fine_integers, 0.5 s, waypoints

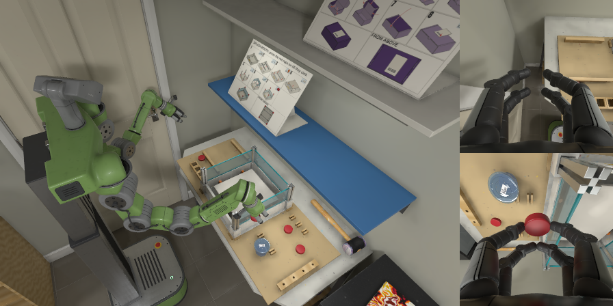R 564 -390 201, 36 4 -93, -10 100 1, 38, tips 18 -25 147, 18 29 147, -18 7 142, -18 -7 142. L 542 400 229, 64 0 -77, 1 -100 0, 18, tips 18 17 147, 18 -17 147, -18 -17 146, -18 17 146. Base. Camera 116 -908 1240, 36 62 -70, 86 -51 0
56434,-38977,20139,-1327,27697,398,3751,1830,-2451,14683,1842,2900,14686,-1842,728,14167,-1842,-684,14161,54241,40013,22920,-29523,-141,-10730,1804,1808,1707,14654,1842,-1697,14693,-1842,-1713,14615,-1842,1689,14629,0,0,0

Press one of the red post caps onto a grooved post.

49762,-32501,21641,-5147,27191,1033,2253,1830,-1253,14293,1842,1098,14189,-1842,974,14217,-1842,-959,14257,54227,40050,22910,-29577,-172,-10747,1895,1806,1737,14562,1842,-1700,14706,-1842,-1713,14591,-1842,1749,14613,6,-14,-1
